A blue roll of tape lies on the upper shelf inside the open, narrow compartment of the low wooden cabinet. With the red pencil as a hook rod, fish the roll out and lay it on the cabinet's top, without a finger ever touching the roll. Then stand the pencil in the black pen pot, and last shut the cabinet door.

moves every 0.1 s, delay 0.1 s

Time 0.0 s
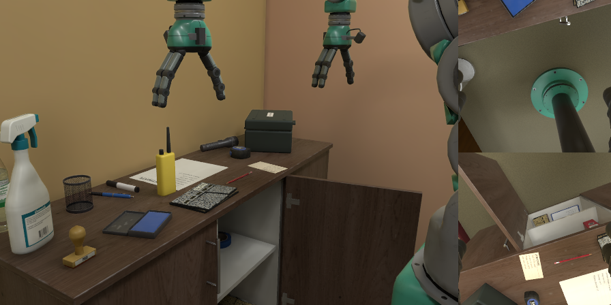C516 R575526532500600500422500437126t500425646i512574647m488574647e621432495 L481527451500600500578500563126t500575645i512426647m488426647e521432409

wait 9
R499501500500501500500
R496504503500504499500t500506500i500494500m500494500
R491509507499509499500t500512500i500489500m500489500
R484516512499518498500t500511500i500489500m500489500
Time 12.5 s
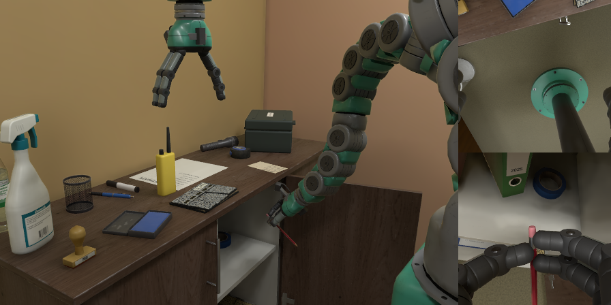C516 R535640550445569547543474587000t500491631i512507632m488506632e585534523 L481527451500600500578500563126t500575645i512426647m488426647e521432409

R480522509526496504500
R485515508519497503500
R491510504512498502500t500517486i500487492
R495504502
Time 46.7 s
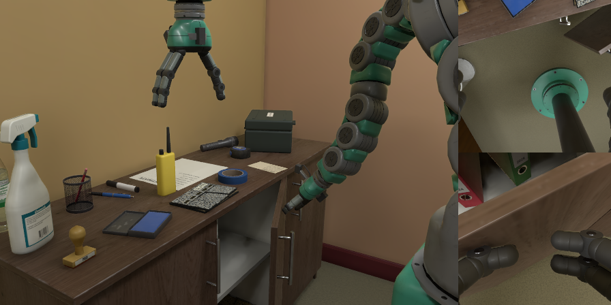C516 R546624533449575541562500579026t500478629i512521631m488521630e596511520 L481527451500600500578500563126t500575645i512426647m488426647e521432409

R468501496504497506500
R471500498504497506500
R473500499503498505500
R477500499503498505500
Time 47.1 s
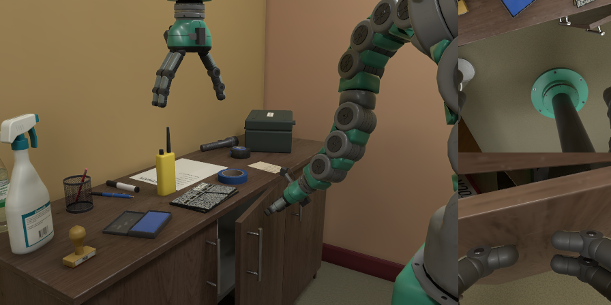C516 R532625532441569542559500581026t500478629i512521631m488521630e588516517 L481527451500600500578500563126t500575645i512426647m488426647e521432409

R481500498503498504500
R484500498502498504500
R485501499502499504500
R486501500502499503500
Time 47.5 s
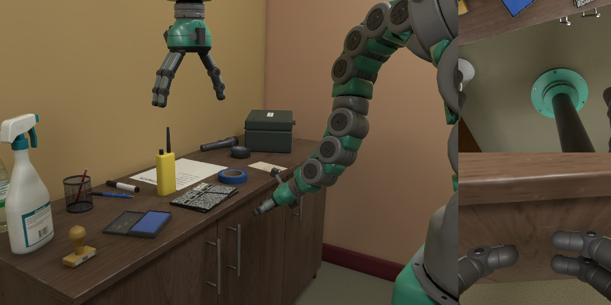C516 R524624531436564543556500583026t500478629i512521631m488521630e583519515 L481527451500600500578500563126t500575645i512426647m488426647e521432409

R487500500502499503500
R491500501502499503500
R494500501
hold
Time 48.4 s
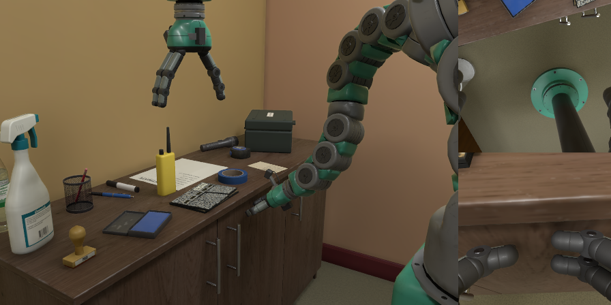C516 R519625531433560544555500584027t500477629i512522630m488521630e581523514 L481527451500600500578500563126t500575645i512426647m488426647e521432409

R525498486495496496500t500486510i500516512m500515511
R533498482492494495500t500484515i500512513m500513513e525485511
R537499480490493493500t500484511i500513509m500514510e528481512
R539498480488492491500t500484506i500514505m500515506
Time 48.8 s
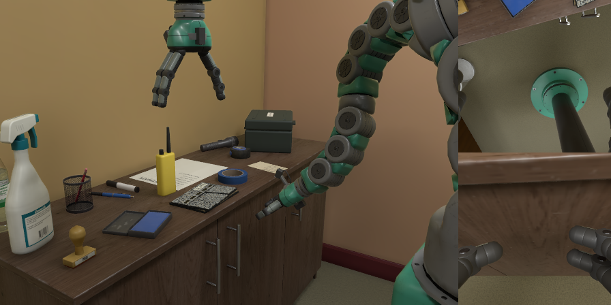C516 R529624525434566536550503586062t500460639i512540641m488539641e588518517 L481527451500600500578500563126t500575645i512426647m488426647e521432409

R539497479487490490500t500483502i500516503m500517503
R536497481488491491500t500481500i500520501m500520501
R530498484490492492500t500483500i500521500m500521500
R520498490492494494500
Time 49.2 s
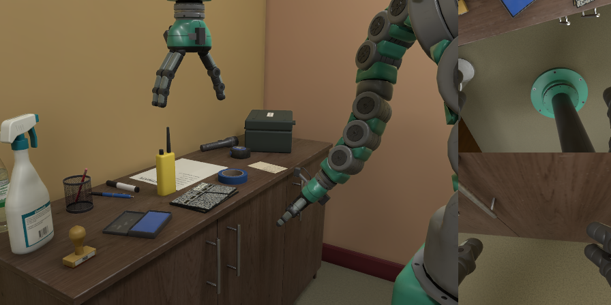C516 R543623517439577519542511590098t500441646i512556647m488556647e603510522 L481527451500600500578500563126t500575645i512426647m488426647e521432409

R512499494495497496500
R506500496497498498500t500495499
Rt500497499
hold
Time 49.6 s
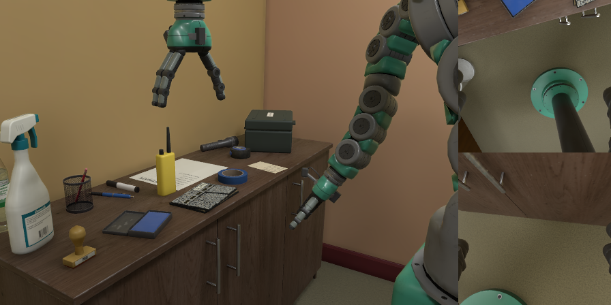C516 R551623512443582507536518591126t500426646i512574646m488574646e609507524 L481527451500600500578500563126t500575645i512426647m488426647e521432409

hold
hold
R500500500
hold
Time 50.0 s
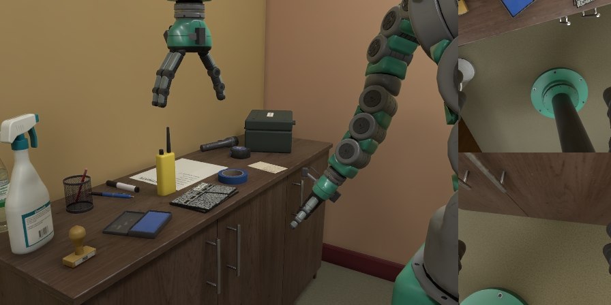C516 R551623512444582506536518592126t500425645i512574646m488574646e609507525 L481527451500600500578500563126t500575645i512426647m488426647e521432409

hold
hold
hold
hold
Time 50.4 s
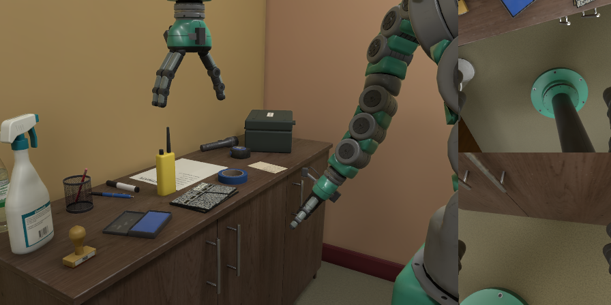C516 R551623512444582506536518592126t500425645i512574646m488574646e609507525 L481527451500600500578500563126t500575645i512426647m488426647e521432409

hold
hold
hold
hold
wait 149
done
